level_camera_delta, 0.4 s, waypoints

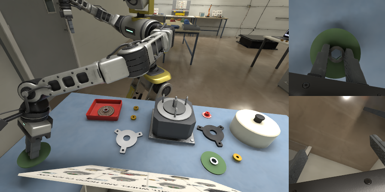R -507 167 1034, 0 100 0, 48 0 -88, 110. L -351 399 248, -25 91 -33, -80 0 59, 26. Base. Camera 498, 1 57 82, 100 -2 0

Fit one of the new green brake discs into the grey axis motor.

R500500500 L575446579501445500490 B500500500
